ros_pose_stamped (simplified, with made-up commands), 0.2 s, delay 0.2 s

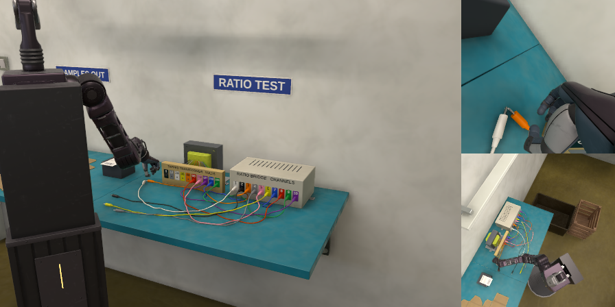R 456 -445 35, -13 -11 -99, 67 -74 0, 10, tips 14 24 91, 14 55 92, 5 37 62, -8 34 56, -18 33 50. Base. Camera -1385 -18 724, 87 -40 -30, -42 -91 0
pose: {position: {x: 0.4558, y: -0.4448, z: 0.0345}, orientation: {x: 0.929, y: 0.360, z: -0.081, w: 0.029}}
gripper: {position: 0.0097}
thumb: {thumb_x: 0.0143, thumb_y: 0.0238, thumb_z: 0.0905}
index: {index_x: 0.0144, index_y: 0.0554, index_z: 0.0920}
middle: {middle_x: 0.0048, middle_y: 0.0367, middle_z: 0.0620}
ring: {ring_x: -0.0084, ring_y: 0.0337, ring_z: 0.0559}
little: {little_x: -0.0181, little_y: 0.0329, little_z: 0.0498}
base: {forward: 0.0000, left: 0.0000, turn_left: 0.000}

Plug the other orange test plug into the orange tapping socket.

pose: {position: {x: 0.4571, y: -0.4468, z: 0.0030}, orientation: {x: 0.929, y: 0.360, z: -0.081, w: 0.030}}
gripper: {position: 0.0096}
thumb: {thumb_x: 0.0140, thumb_y: 0.0236, thumb_z: 0.0905}
index: {index_x: 0.0142, index_y: 0.0558, index_z: 0.0919}
middle: {middle_x: 0.0052, middle_y: 0.0365, middle_z: 0.0618}
ring: {ring_x: -0.0084, ring_y: 0.0336, ring_z: 0.0559}
little: {little_x: -0.0179, little_y: 0.0330, little_z: 0.0492}
